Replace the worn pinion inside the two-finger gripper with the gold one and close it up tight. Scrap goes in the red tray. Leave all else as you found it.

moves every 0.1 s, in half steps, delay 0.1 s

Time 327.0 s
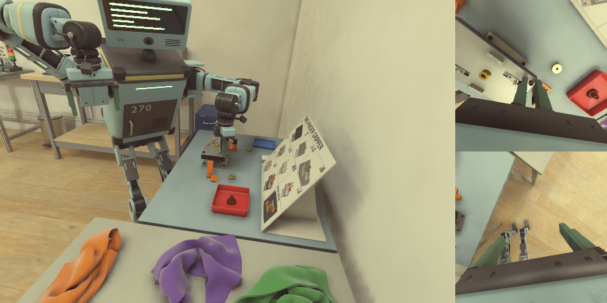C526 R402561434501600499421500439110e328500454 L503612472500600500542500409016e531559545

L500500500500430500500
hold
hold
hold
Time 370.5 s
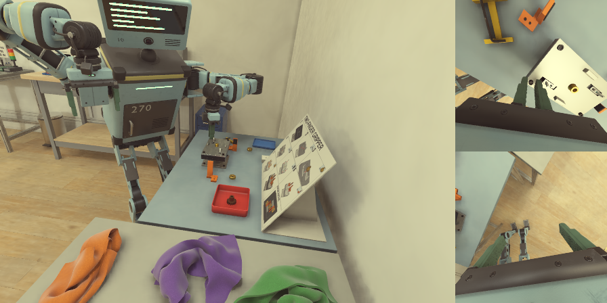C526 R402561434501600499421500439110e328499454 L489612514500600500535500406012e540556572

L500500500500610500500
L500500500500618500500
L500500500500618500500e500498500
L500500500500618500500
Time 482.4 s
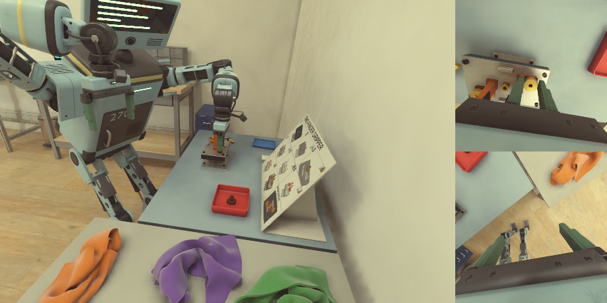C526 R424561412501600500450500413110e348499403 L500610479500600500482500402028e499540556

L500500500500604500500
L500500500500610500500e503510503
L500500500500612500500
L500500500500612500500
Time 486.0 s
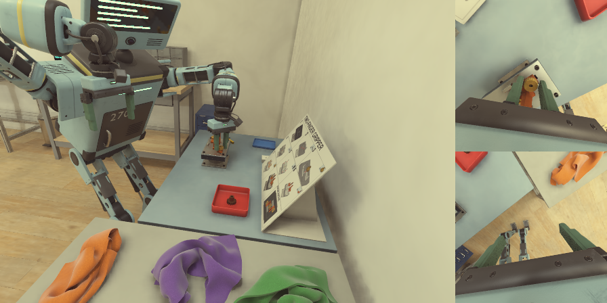C526 R424561412501600500450500413110e348499403 L500610479500600500423500436032e499542556

L500498500500390500500e496486498
L500500500500404500485
L500498500500482500500
L500500500500564500500e501504502
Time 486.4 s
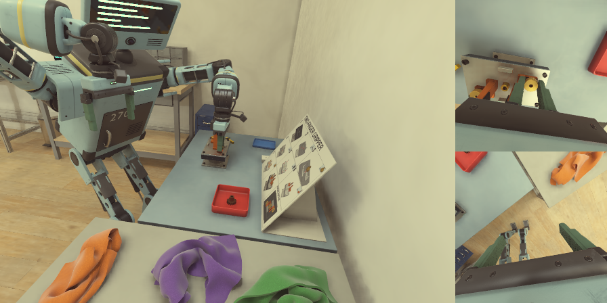C526 R424561412501600500450500413110e348500403 L500610479500600500483500401024e499540556

L500500500500604500500
L500500500500612500500
L501500502500612500490e503512500
L500500500500610500500
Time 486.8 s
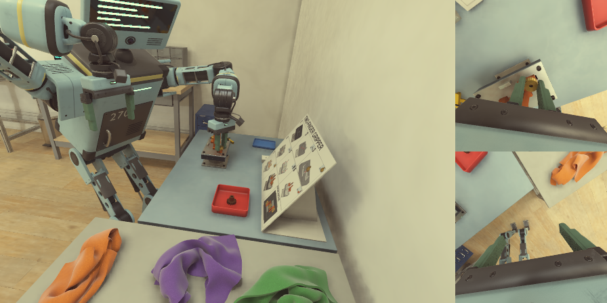C526 R424561412501600500450500413110e348499403 L500610479500600500427500432024e499542556

L500500500500612500500e501506502
L500500500500612500500
L500500500499612498500e501506502
L502500499499596498510
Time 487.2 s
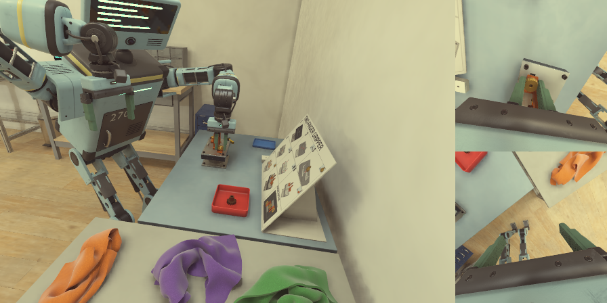C526 R424561412501600500450500413110e348500403 L500610479500600500402500519024e500544556

L503500500500518500508
L501500502500434500500e500496500
L500500500500396500500
L497500500500388500500e497486497
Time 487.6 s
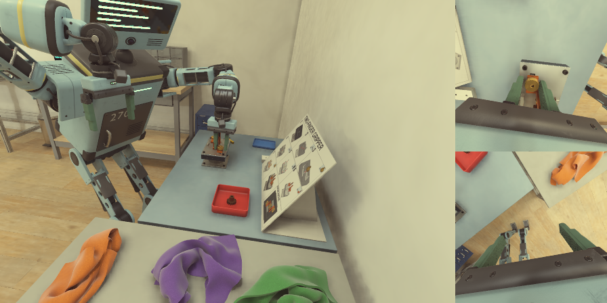C526 R424561412501600500450500414110e348499403 L501610479500600500401500514032e500544557

L500498500500388500500
L500500500500388500500
L500502500501390502500e499492496
L500500500500390500500
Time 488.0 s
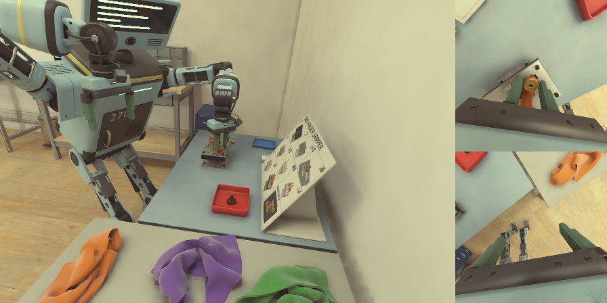C526 R424561412501600500450500413110e348500403 L500610479500600500424500436032e499543556

L499498498500390500500e496486498
L500500500498404501485
L500500500498480501500
L500500500500566500500e501504504
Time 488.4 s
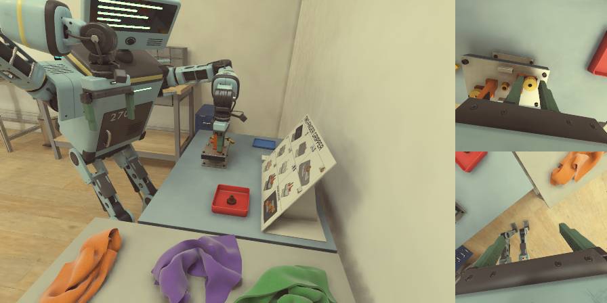C526 R424561412501600500450500413110e348499403 L501610479500600500483500401026e499540556

L500502500500604500500
L500502500500612500500e503508503
L501500502500612500500
L501500502499610498500
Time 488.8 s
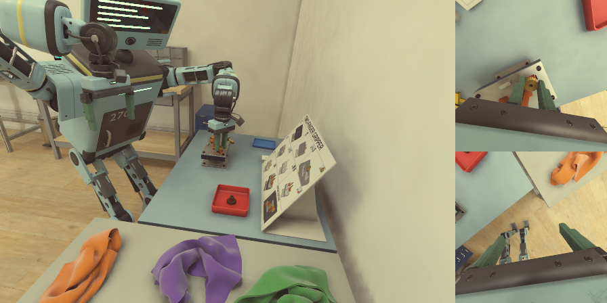C526 R424561412501600500450500413110e348499403 L500610479500600500420500440026e499542556

L500500500499612498500e503510503
L500502500500612500500
L502502499500610500500e500504497
L502502499499604498500
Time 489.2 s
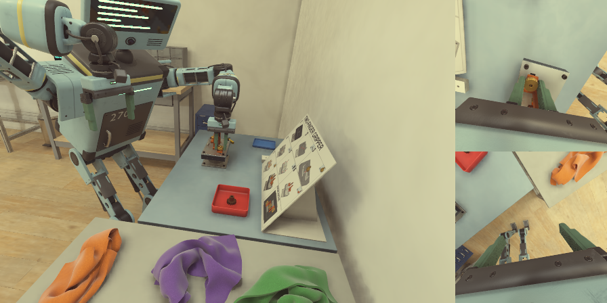C526 R424561412501600500450500413110e348499403 L500610479499600500402499519026e500544557

L502502499500566497500
hold
hold
L503500500499500498500
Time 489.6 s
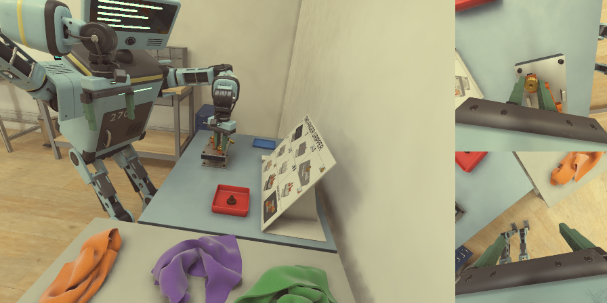C526 R424561412501600500450500413110e348499403 L500610479500600500417500555026e500545556

hold
hold
L502500499500452500510
L502500499500406500506e499494498
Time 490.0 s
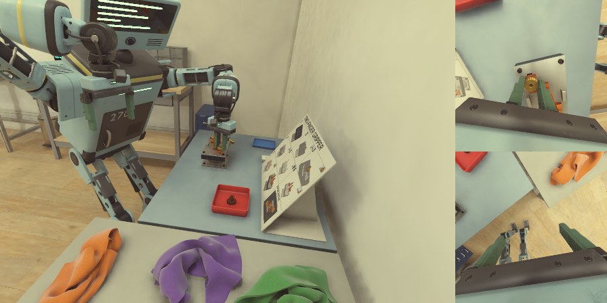C526 R424561412501600500450500413110e348499403 L500610479500600500415500552028e500545557

L502502499500390500500
L500500500500388500500e497484497
L498502501500388500500
L500498500500388500500
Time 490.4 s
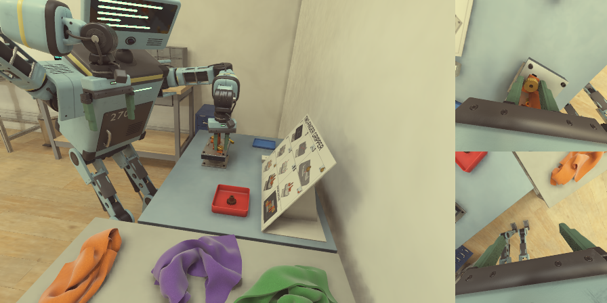C526 R424561412501600500450500414110e348499403 L500610479500600500404500473032e499543556

L500500500500390500500e499492498
L500500500500388500500
L499500498500388500500e496488498
L500500500498404501485
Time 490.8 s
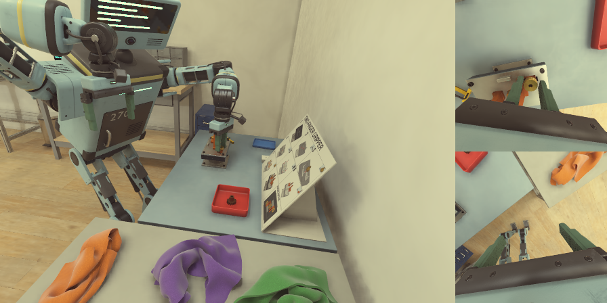C526 R424561412501600500450500413110e348499403 L500610479500600500456500410032e499541556

L500498500500482500500e499494498
L500500500500564500500
L500500500500604500500e504510502
L501500502500612500500
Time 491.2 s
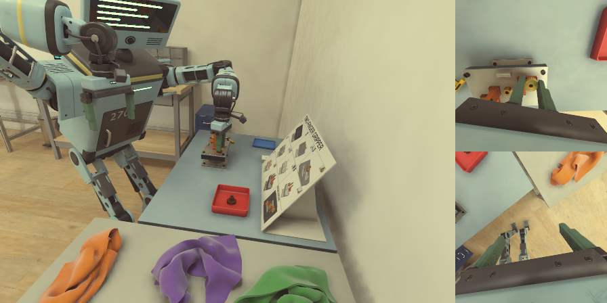C526 R424561412501600500450500413110e348499403 L500610479500600500461500408025e499541556

L500500500500612500500e502508499
L500500500500612500500
L500500500500612500500
L501500502500610500500e502508499
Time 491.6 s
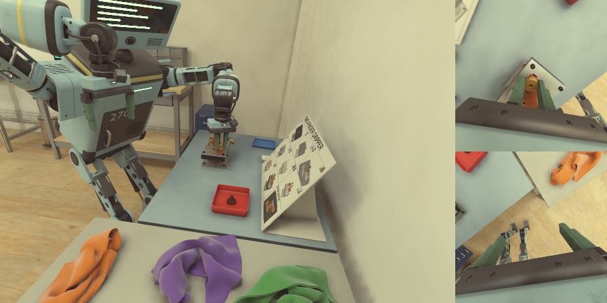C526 R424561412501600500450500413110e348499403 L500610479500600500405500468025e499543556

L503500500499610498500
L502500499499596498510
L502500499499518498507e500500500
L502500499500436500500
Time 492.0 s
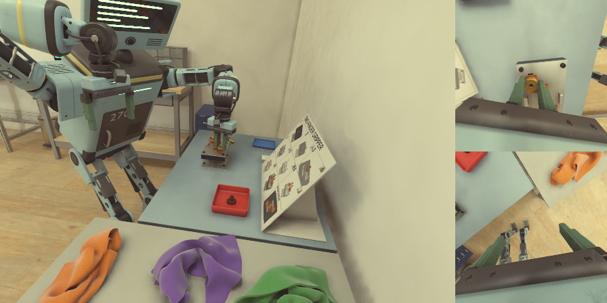C526 R424561412501600500450500413110e348499403 L500610479499600500411500546033e500546557

L500500500500396500500e497484497
L498502501500388500500
L500498500500388500500
L500498500500390500500e499488498
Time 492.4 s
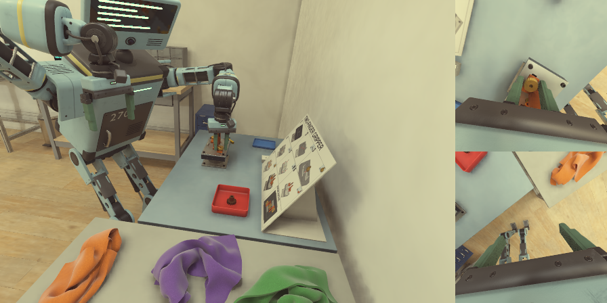C526 R424561412501600500450500413110e348499403 L500610479500600500404500472032e499543556

L500500500501390502500
L500500500501390502500
L500500500500390500500e496486498
L500500500500404500485
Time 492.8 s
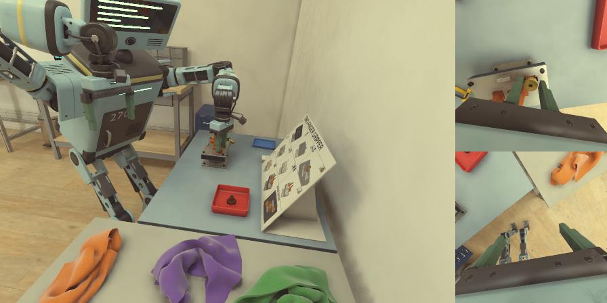C526 R424561412501600500450500413110e348499403 L501610479500600500456500410032e499542556

L500500500500482500500
L500500500500566500500
L500500500500604500500e503510503
L500500500500612500500
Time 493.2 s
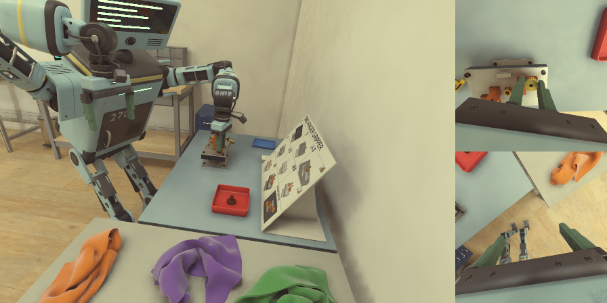C526 R424561412501600500450500413110e348500403 L500610479500600500461500408026e499541556

L500500500500612500500e501506502
L500500500500612500500
L500500500499610498500
L500500500500610500500e501506502
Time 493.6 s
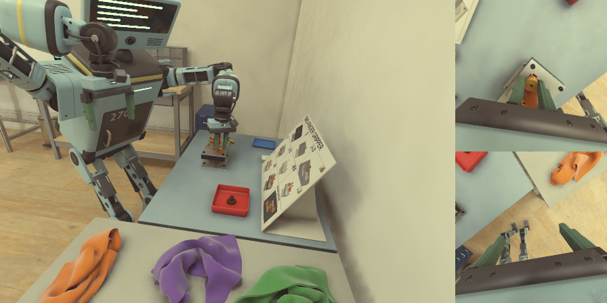C526 R424561412501600500450500413110e348499403 L500610479500600500403500477025e499543556

L501500502500612500500
L501500502500598500510
L503500500500518500507e500500500
L502502499500434500500
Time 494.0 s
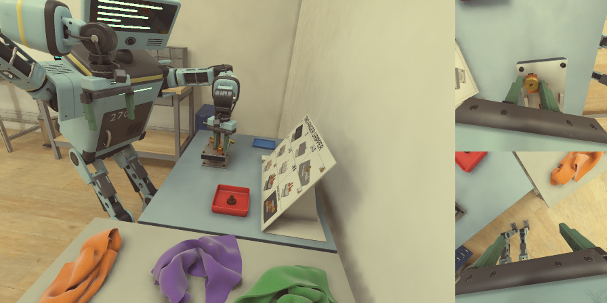C526 R424561412501600500450500413110e348499403 L500610479499600500411499546035e500545557

L499500498500396500500
L497502500500388500500e499492498
L500500500500388500500
L500500500500390500500e497486497
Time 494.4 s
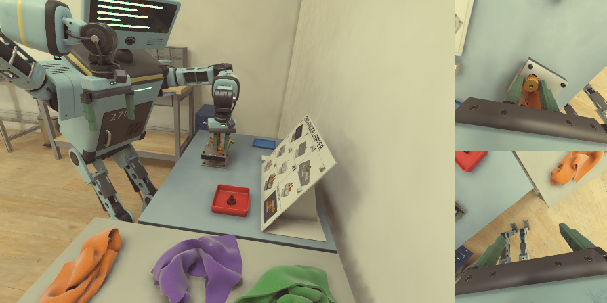C526 R424561412501600500450500413110e348499403 L500610479500600500402500482032e500544556

L500498500500390500500
L500498500500388500500e499488498
L500500500500388500500
L500500500500404500485e496488495
